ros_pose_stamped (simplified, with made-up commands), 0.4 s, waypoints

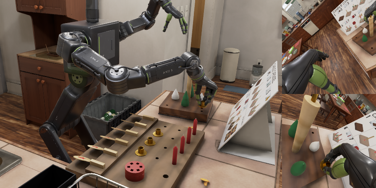R 613 -41 87, -1 0 -100, 65 76 -1, 11, tips 16 32 125, 24 58 125, 6 58 126, -10 43 56, -22 41 51. L 340 340 321, 0 0 -100, -100 0 0, 96, tips 15 12 123, 21 -106 124, 4 -106 125, -13 -107 122, -28 -104 102. Base. Camera 813 -1186 563, -37 85 -37, 91 41 3
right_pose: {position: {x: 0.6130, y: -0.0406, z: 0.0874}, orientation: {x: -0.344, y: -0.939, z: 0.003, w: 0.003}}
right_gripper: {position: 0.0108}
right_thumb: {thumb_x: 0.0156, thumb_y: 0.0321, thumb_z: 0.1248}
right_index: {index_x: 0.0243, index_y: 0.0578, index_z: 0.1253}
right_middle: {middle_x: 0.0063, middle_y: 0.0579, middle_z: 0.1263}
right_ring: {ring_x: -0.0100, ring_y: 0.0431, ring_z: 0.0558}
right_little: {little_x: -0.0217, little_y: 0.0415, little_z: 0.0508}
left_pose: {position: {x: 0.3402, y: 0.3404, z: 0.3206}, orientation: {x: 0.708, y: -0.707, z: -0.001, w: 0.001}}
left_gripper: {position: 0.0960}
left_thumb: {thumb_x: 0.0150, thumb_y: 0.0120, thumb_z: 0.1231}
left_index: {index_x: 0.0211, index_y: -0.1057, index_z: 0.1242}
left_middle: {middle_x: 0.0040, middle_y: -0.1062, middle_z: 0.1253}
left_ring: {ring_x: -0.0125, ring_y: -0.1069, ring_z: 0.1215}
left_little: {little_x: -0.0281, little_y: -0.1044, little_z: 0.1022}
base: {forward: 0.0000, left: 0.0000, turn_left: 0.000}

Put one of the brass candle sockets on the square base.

right_pose: {position: {x: 0.6130, y: -0.0417, z: 0.0822}, orientation: {x: -0.344, y: -0.939, z: 0.003, w: 0.004}}
right_gripper: {position: 0.0000}
right_thumb: {thumb_x: 0.0157, thumb_y: 0.0481, thumb_z: 0.1197}
right_index: {index_x: 0.0221, index_y: 0.0506, index_z: 0.1230}
right_middle: {middle_x: 0.0059, middle_y: 0.0488, middle_z: 0.1222}
right_ring: {ring_x: -0.0102, ring_y: 0.0434, ring_z: 0.0555}
right_little: {little_x: -0.0213, little_y: 0.0415, little_z: 0.0509}
left_pose: {position: {x: 0.3404, y: 0.3409, z: 0.3204}, orientation: {x: 0.708, y: -0.707, z: -0.001, w: 0.001}}
base: {forward: -0.0003, left: -0.0002, turn_left: 0.000}
